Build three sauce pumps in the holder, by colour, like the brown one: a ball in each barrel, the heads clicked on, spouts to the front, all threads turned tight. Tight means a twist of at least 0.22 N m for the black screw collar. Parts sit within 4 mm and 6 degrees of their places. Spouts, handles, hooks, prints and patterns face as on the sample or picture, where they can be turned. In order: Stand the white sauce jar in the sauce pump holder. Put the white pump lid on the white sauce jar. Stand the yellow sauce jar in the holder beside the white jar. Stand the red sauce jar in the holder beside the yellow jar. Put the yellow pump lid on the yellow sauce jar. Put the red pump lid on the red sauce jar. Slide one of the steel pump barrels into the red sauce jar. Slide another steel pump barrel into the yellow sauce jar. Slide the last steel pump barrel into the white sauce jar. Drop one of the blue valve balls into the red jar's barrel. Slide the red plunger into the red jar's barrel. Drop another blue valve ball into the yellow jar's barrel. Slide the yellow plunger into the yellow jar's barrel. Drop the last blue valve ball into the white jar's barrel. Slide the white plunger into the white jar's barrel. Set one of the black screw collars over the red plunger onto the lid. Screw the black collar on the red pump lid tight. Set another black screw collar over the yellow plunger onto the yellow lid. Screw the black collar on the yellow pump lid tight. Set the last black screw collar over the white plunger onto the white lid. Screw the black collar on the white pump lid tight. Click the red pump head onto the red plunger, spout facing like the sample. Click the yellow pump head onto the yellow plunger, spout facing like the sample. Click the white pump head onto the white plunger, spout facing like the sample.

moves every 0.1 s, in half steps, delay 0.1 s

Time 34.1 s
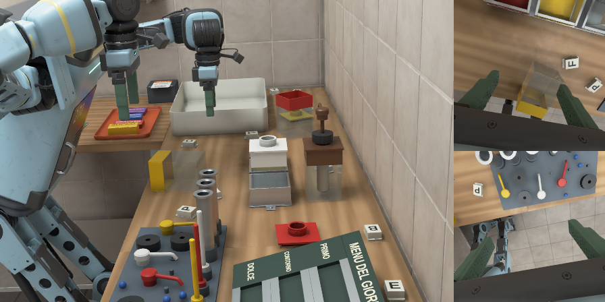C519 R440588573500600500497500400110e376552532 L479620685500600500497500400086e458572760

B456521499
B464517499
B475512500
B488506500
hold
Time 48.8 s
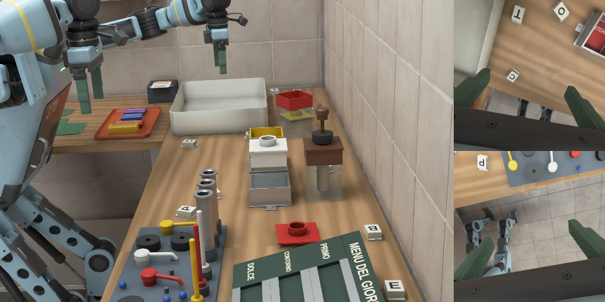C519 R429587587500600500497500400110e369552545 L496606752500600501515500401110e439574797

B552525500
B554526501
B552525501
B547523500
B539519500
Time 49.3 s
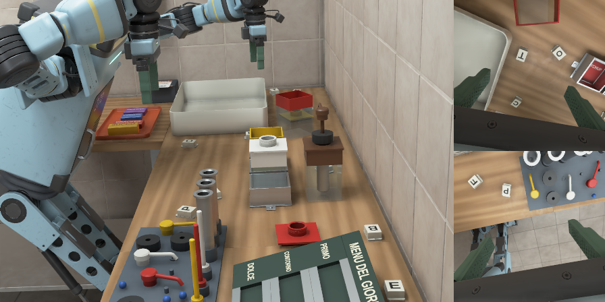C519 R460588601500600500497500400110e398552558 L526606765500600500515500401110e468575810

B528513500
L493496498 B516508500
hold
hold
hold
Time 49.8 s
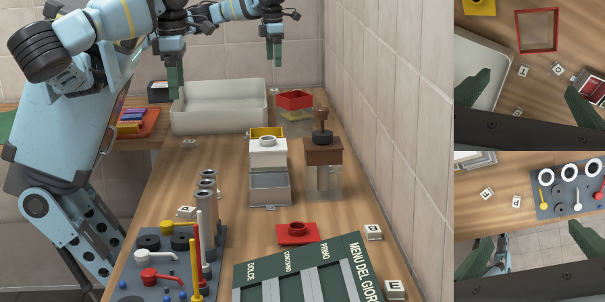C519 R467587605500600500497500400110e406552562 L533606769500600500515500401110e476575814

hold
hold
hold
hold
hold
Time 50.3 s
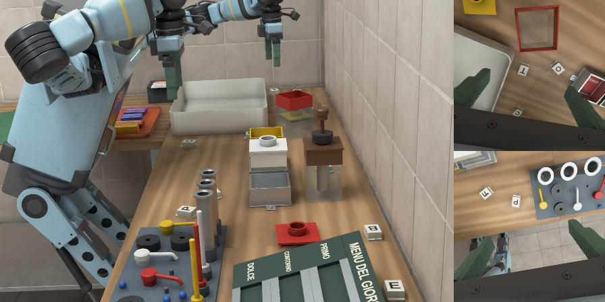C519 R467588605500600500497500400110e406552561 L533606769500600500515500401110e476575814

hold
hold
L511510501500496500500e501496498
L521520502500490500500e504490493
L537534504500482500500e510498485
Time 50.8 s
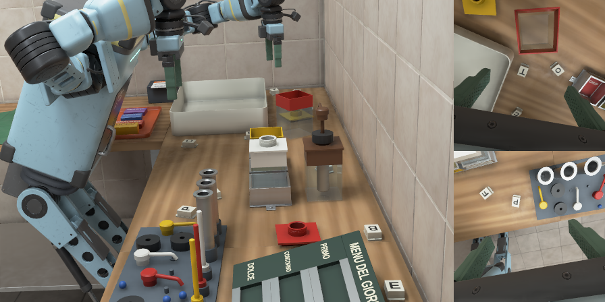C519 R467587605500600500497500400110e406552561 L536608769500600500519500402110e476574813

L550544507500476500500
L555554509500472500500
L552550508499472498500
L539538505499480498500
L526526503500486500500
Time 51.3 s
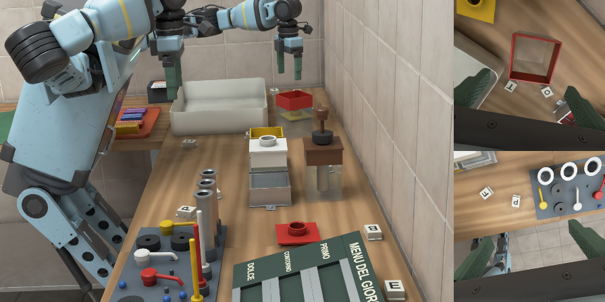C519 R467588605500600500497500400110e406552561 L549621771500600500541500409110e481578806

L515512500
hold
hold
hold
hold
L498516501
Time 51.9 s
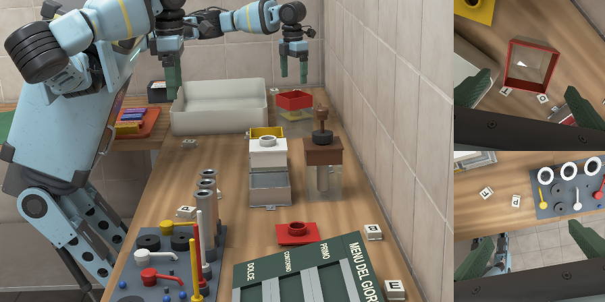C519 R467587605500600500497500400110e406552561 L550622771500600500543500410110e482579804

L498534501
L498552501
L499558498
L498556499e497520505
L500548500
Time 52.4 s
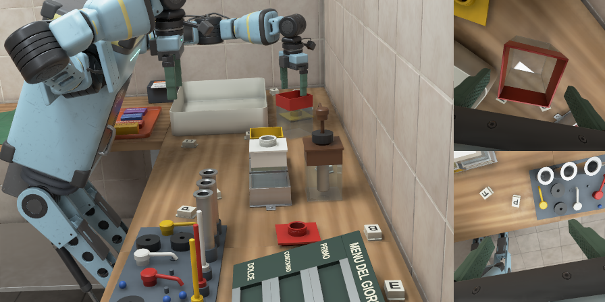C519 R467588605500600500497500400110e406552561 L550635771499600500543500410110e482584805

L500534500
L500522500
L500510500
hold
hold
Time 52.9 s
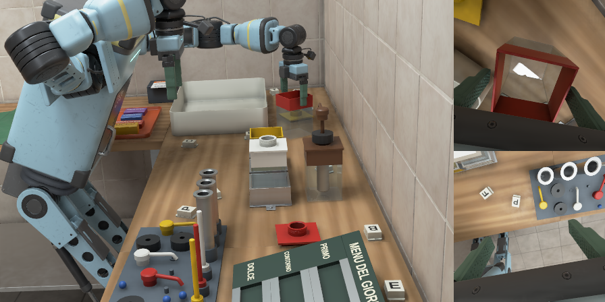C519 R467588605500600500497500400110e406552561 L550641771500600500543500410110e482587805

L500500500500500500477
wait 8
L500500500500500500496
hold
hold
hold
hold
L500484500
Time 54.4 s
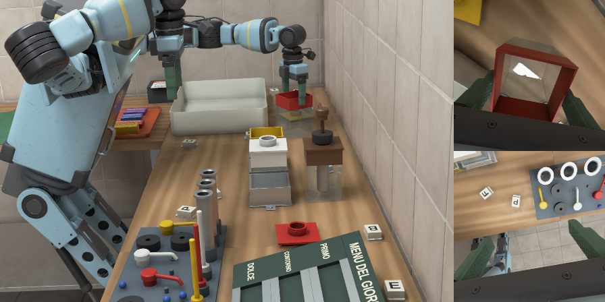C519 R467588605500600500497500400110e406552561 L550641771500600500543500410090e482587805

L500464500
L498440494499504498500
L493430483499510498500
L480438458500514500500
L466458433501514502500e505478488
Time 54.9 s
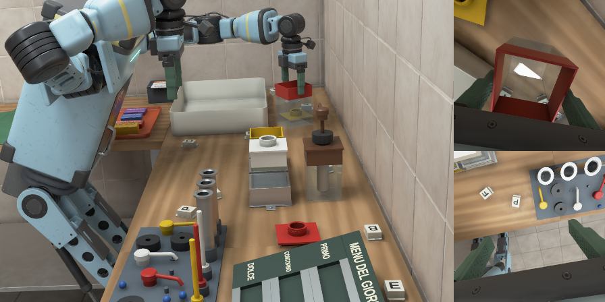C519 R467587605500600500497500400110e406552561 L549628768500600500539500408090e482581805

L459476414500516500500e508484483
L454486405500518500500e512492476
L452492404500520500500e515498471
L452492404500518500500e517498464
L452490404498518501500e517496458
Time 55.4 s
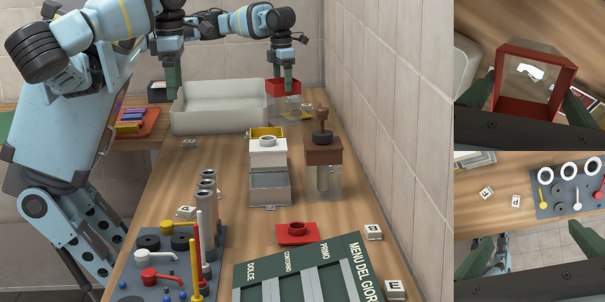C519 R467588605500600500497500400110e406552561 L537623744500600500523500403090e485579798

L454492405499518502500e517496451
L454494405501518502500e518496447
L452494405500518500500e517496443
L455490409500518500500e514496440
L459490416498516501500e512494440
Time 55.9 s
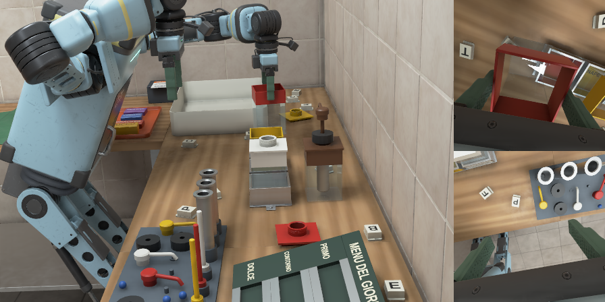C519 R467587604500600500497500400110e406552561 L524621718500600500506500400090e490577783

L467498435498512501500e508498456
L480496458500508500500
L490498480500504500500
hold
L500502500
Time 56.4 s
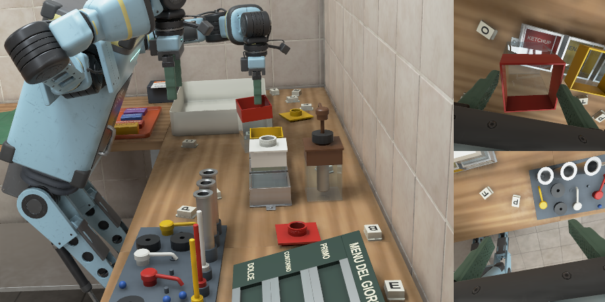C519 R467588604500600500497500400110e406552561 L518620705500600500497500400086e491577775

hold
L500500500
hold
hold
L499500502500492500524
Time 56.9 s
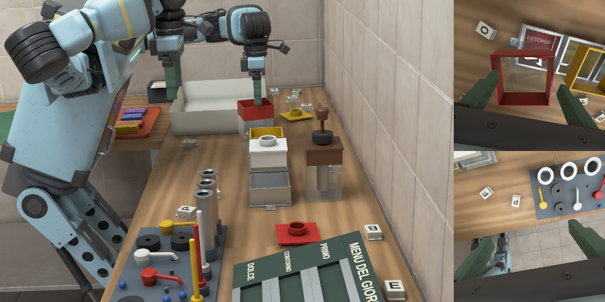C519 R467588604500600500497500400110e406552561 L518620705500600500497500400086e491577775

L495500505500484500500
L493500506500480500500
L494500508500478500500
L494500508500480500500
L495502505500484500500
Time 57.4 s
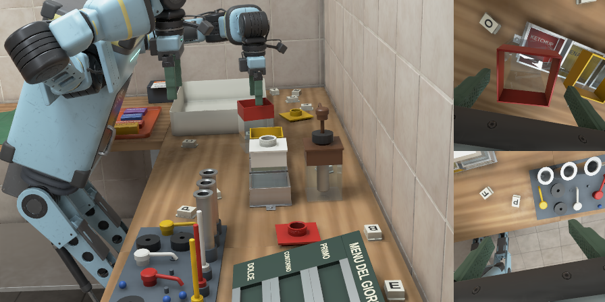C519 R467588604500600500497500400110e406552561 L517620706500600500514500401110e491577778

L496516501500490500500
L498532501
L500542500
L500544500
L500536500
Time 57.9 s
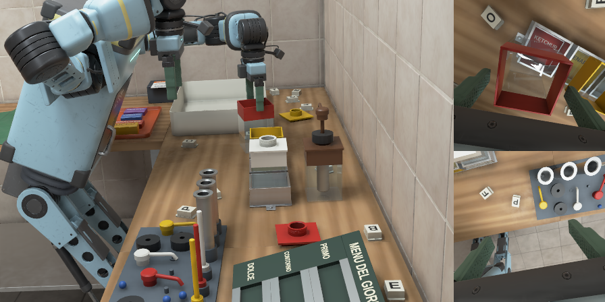C519 R467588605500600500497500400110e406552561 L516627707500600500520500402110e491582779

L500524500
hold
L500502500
hold
hold
L500500500500500500476
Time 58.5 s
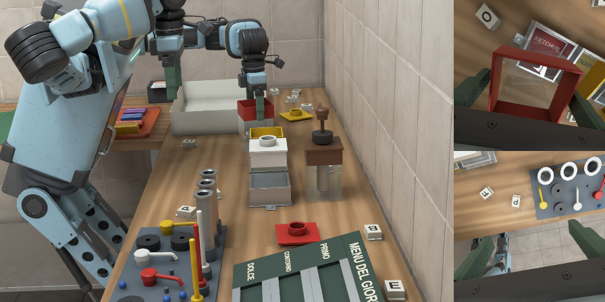C519 R467588605500600500497500400110e406552561 L516631707500600500520500402110e491584779

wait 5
L500500500500500500494
hold
hold
hold
hold
L500488500500504500500
L501476498500510500500
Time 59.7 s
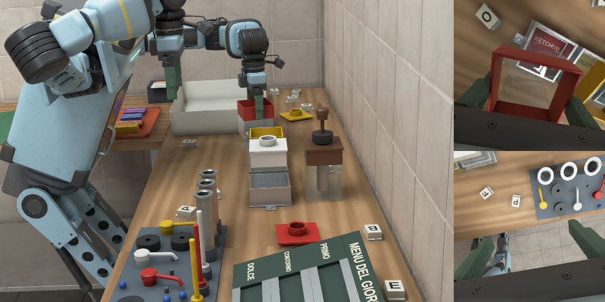C519 R467588604500600500497500400110e406552561 L516631707500600500519500402090e491584779

L504470486500518500500e502476485
L505474476500524500500
L507480473500524500500
L507488475500520500500
L504494486500512500500
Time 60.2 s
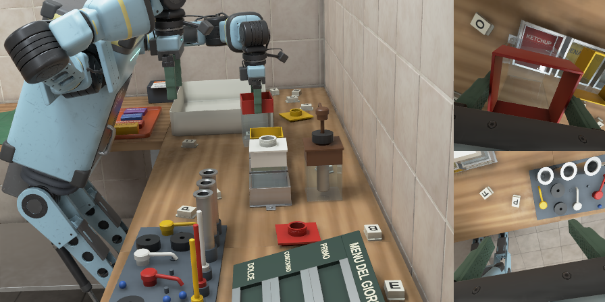C519 R467588604500600500497500400110e406552561 L518625702500600500501500400090e492579772

L501498496
hold
hold
L514508498
L526516497
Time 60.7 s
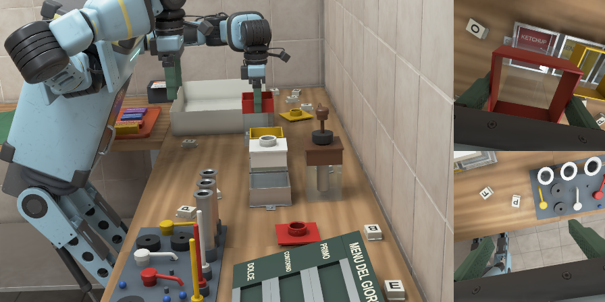C519 R467587605500600500497500400110e406552561 L519625700500600500497500400090e492580771

L526524495
L520526496499500498500
L510526499
L502526499
L498532501
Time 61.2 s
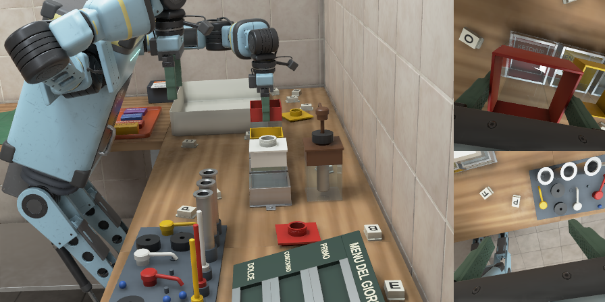C519 R467587605500600500497500400110e406552561 L523633700500600500497500400090e492584769

L498538501
L500538500
L500532500
L500524500
L498520501e500504500
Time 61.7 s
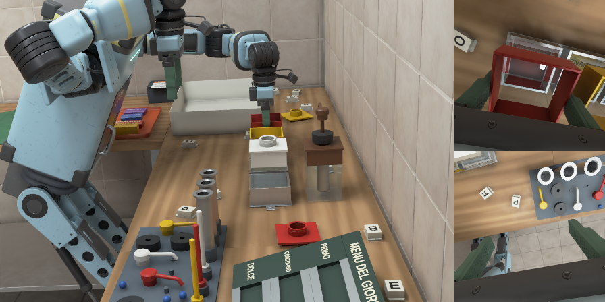C519 R467588605500600500497500400110e406552561 L523642700500600500497500400090e491589770

L500510500
hold
hold
L500492500
L500474500
L500454500
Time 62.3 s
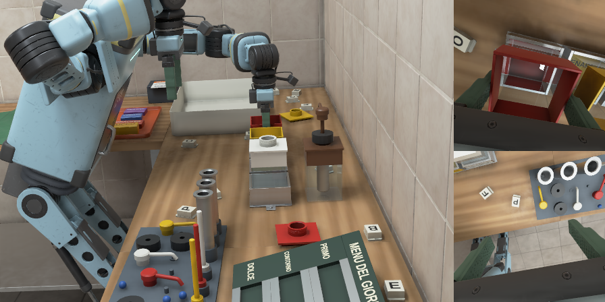C519 R467588605500600500497500400110e406552561 L523641700500600500497500400090e492587769

L498446501
L500444500
L500446500
L500452500
L500462500
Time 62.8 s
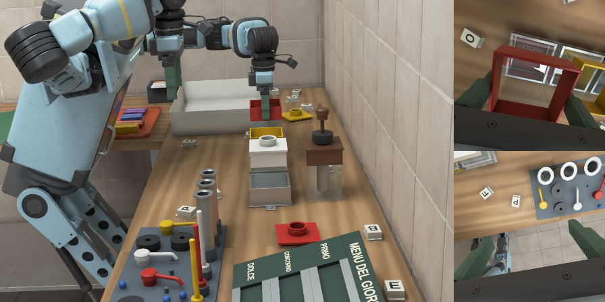C519 R467587604500600500497500400110e406552561 L523627700500600500497500400090e492580769

L500476500e501482496
Le500488500
hold
hold
L502512499
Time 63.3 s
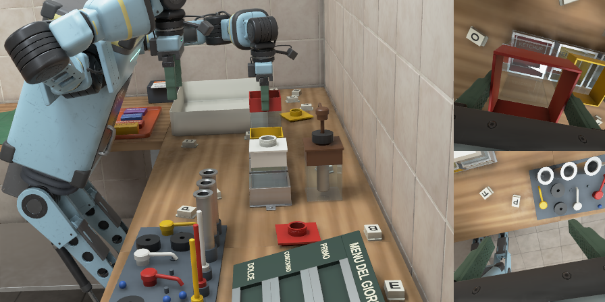C519 R467588604500600500497500400110e406552561 L523623700500600500497500400090e492578769

L502526499498502501500
L500532500
L501528502
L500526500
L500524500
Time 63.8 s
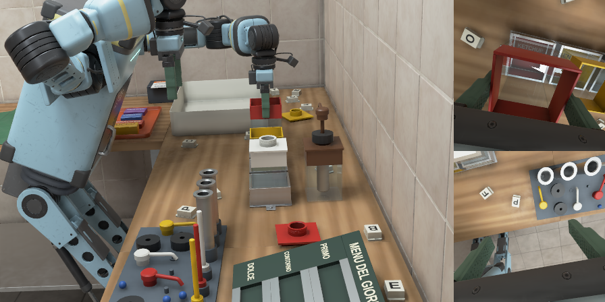C519 R467588605500600500497500400110e406552561 L524630700500600499496499400090e492583770

L498532501501500502500
L500542500
L500538500
L500528500
L500522500
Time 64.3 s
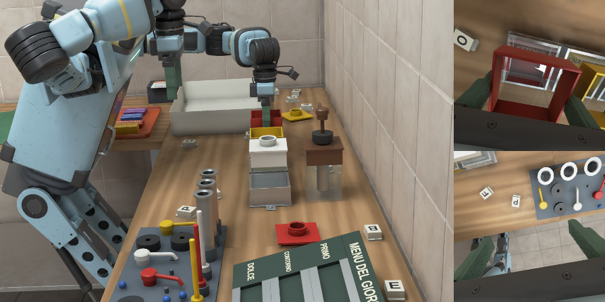C519 R467588605500600500497500400110e406552561 L523639700499600499496499400090e492588770

L500518500
L500510500
hold
hold
L500504500500500500510
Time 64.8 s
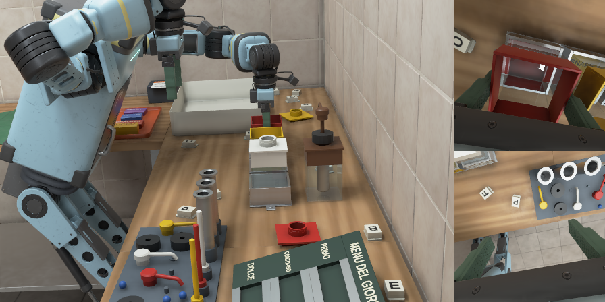C519 R467587604500600500497500400110e406552561 L523642700500600500497500400090e491589769

L500504500500500500507
hold
hold
L500490500e501488502
L500474500
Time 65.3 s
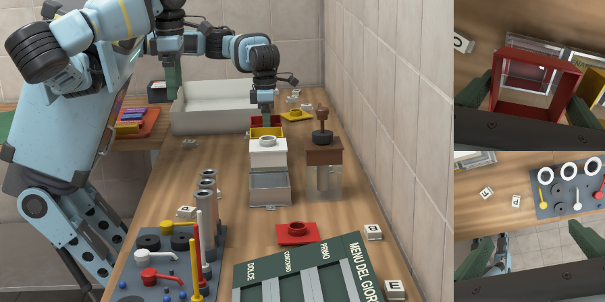C519 R467588605500600500497500400110e406552561 L523642700500600500497500400097e492588769

L501448504
L502424508500498500500
L509428531499496498475
L517456566501494496500
L524486593501494496500e489488578
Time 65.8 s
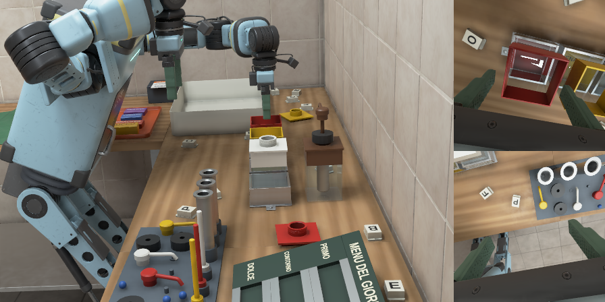C519 R467588604500600500497500400110e406552561 L525627705501600500499500400082e491581776

L527506602501494496500e484498584
L528516604501494496500e480508583
L525522603501494498500e476510577
L525520601501494496500
L527518602501492496500
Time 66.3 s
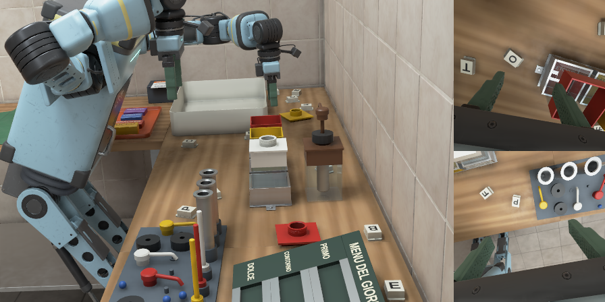C519 R467588604500600500497500400110e406552561 L532630733505600500504500400072e485582798

L527518602501492496500
L525520603501494496500
L526520605501494496500e466504555
L527518602501494496500e468500549
L527518602501494496500e467504545
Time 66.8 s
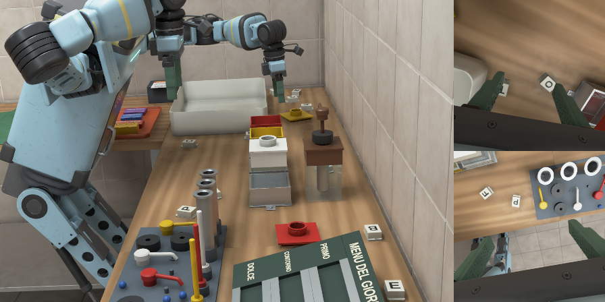C519 R467587605500600500497500400110e406552561 L539635762509600501511500401072e477584814

L525518603501494496500e473508537
L527516602501494496500e472506533
L527520602501492496500e477506527
L527518602503492495500e479504523
L525518601503494495500e481506520
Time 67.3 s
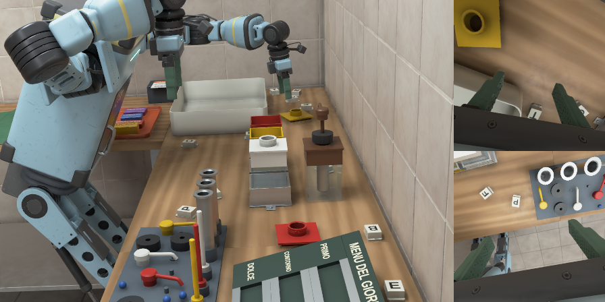C519 R467588605500600500497500400110e406552561 L546640790513599502517500402072e469586822

L527516601500494494500e485506515
L525518595501494496500e491508507
L521512579501494496500e497504503
L515512558501496498500
L508506535
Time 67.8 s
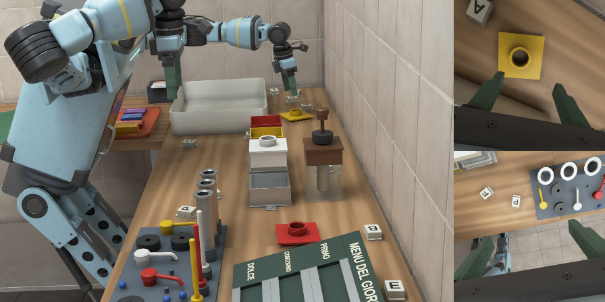C519 R467588605500600500497500400110e406552561 L552644815516599503523500403072e467588824

hold
L501500502
hold
hold
L504516499
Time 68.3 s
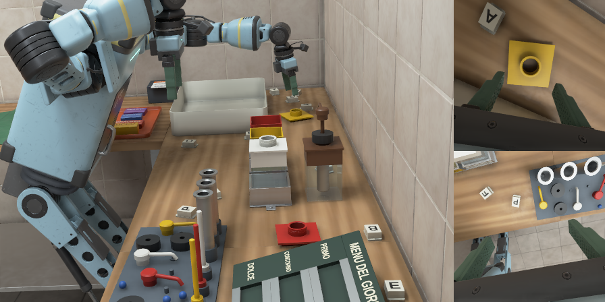C519 R467588605500600500497500400110e406552561 L553645818517599504523500403072e467588824

L508534500
L512554499
L515568500
L509566502
L504552501
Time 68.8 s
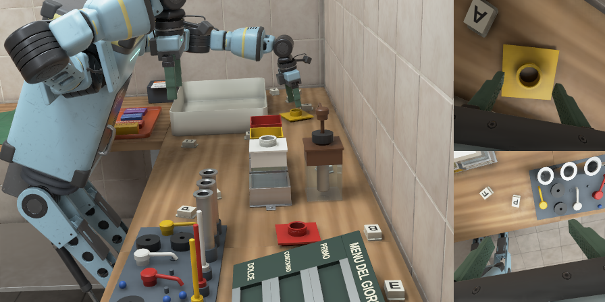C519 R467588604500600500497500400110e406552561 L556659818516599504523500403072e471594820

L502536499
L500522500
L500510500
hold
hold
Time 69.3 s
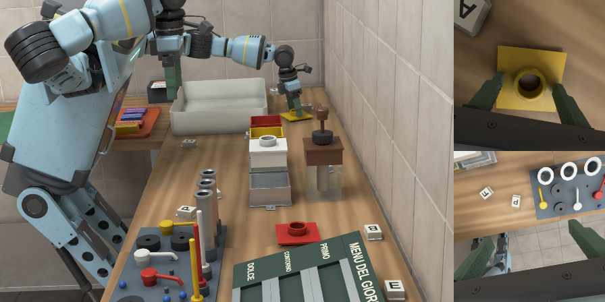C519 R467587605500600500497500400110e406552561 L556665818517599504523500403072e471597818

hold
L500500500500500500460
L500500500500500500460
L500500500500500500460
L500500500500500500460
L500500500500500500460
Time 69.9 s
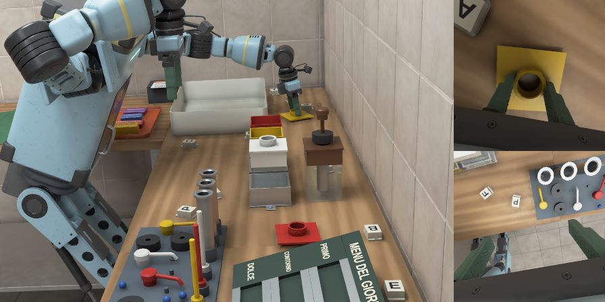C519 R467588605500600500497500400110e406552561 L556665818517599504523500403043e471597818

L500500500500500500490
L500500500500500500490
L500500500500500500490
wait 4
L500482500
L500462500
L500442500500502500500e496468514
L500432500500504500500
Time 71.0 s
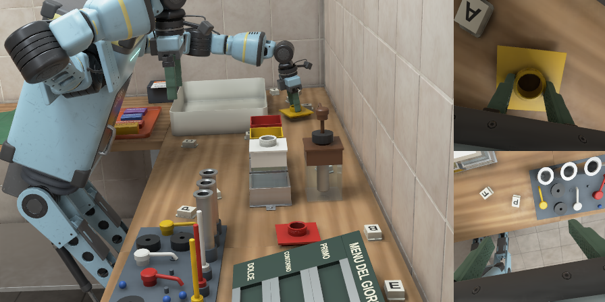C519 R467588605500600500497500400110e406552561 L556658818517598504522500402042e471593820

L499426496500504500500
L500422492500504500500
L492428473500506500500
L485438448500508500500
L479456425500506500500
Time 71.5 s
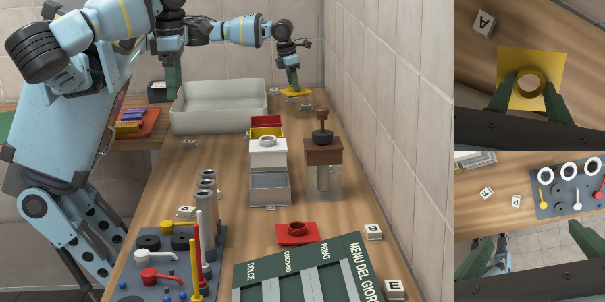C519 R467587605500600500497500400110e406552561 L554638812517598503517500401042e469586823

L474472408500506500500e499484502
L471484398501508502500e505488495
L471484398499508502500e511492488
L471486398498508501500e513494486
L470484396498508501500
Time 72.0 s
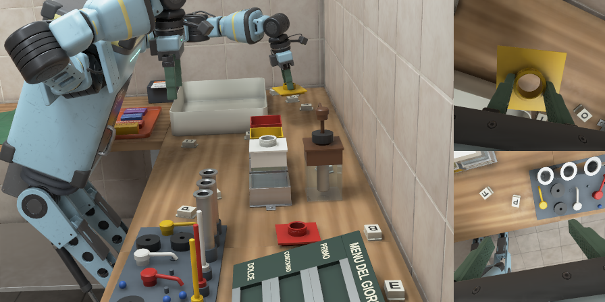C519 R467588604500600500497500400110e406552561 L547632785518598502510500401042e470583822

L472482396498508501500
L471484398500508500500
L471484400500506500500
L471484398498506501500e528488461
L471484398501508502500
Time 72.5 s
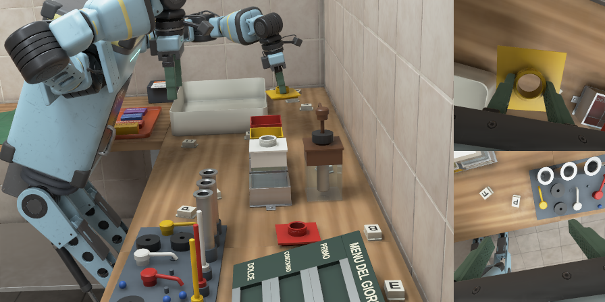C519 R467588605500600500497500400110e406552561 L539628756518598501504500400042e478581812

L471486400501508502500
L471486398498508501500
L471484400500508500500
L471482400500508500500e529484434
L471484398500506500500e526482430
